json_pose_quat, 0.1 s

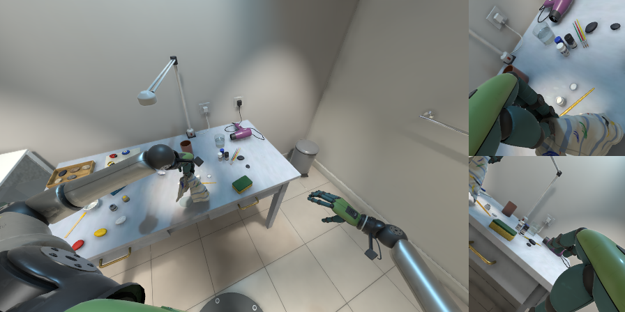R 561 -170 843, 25 62 -74, 28 69 67, 96, tips 15 -12 123, 21 106 124, 4 106 125, -13 107 122, -28 104 102. L 454 362 955, 1 1 -100, -96 -26 -1, 0, tips 14 -38 124, 22 -48 125, 5 -47 126, -12 -47 122, -28 -49 109. Camera 127 31 1457, 68 28 -68, 38 -93 0
{"right": {"position": [0.561, -0.170, 0.843], "rotation": [0.070, 0.178, 0.916, 0.352], "gripper": 0.096, "thumb": [0.015, -0.012, 0.123], "index": [0.021, 0.106, 0.124], "middle": [0.004, 0.106, 0.125], "ring": [-0.013, 0.107, 0.122], "little": [-0.028, 0.104, 0.102]}, "left": {"position": [0.454, 0.362, 0.955], "rotation": [0.004, -0.795, 0.606, 0.000], "gripper": 0.000, "thumb": [0.014, -0.038, 0.124], "index": [0.022, -0.048, 0.125], "middle": [0.005, -0.047, 0.126], "ring": [-0.012, -0.047, 0.122], "little": [-0.028, -0.049, 0.109]}}

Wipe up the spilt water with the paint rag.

{"right": {"position": [0.561, -0.170, 0.844]}, "left": {"position": [0.427, 0.381, 0.922], "rotation": [0.006, -0.795, 0.606, 0.004], "thumb": [0.021, -0.081, 0.098], "index": [0.017, -0.024, 0.112], "middle": [0.005, -0.034, 0.118]}}
